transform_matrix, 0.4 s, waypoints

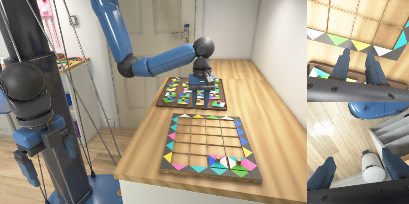R 258 -239 84, 0 0 -100, 0 100 0, 94. L 477 260 64, 0 -1 -100, -92 -38 0, 33. Base. Camera 672 -436 430, -46 77 -44, 87 48 -5
right matrix: -1.000 0.000 0.000 0.258 0.000 1.000 0.000 -0.239 0.000 0.000 -1.000 0.084; gripper: 0.094
left matrix: 0.383 -0.924 -0.001 0.477 -0.924 -0.383 -0.011 0.260 0.009 0.005 -1.000 0.064; gripper: 0.033
base: 0.000 0.000 0.000

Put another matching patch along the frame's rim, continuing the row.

left matrix: 0.383 -0.924 -0.005 0.409 -0.924 -0.383 -0.004 0.387 0.002 0.006 -1.000 0.063
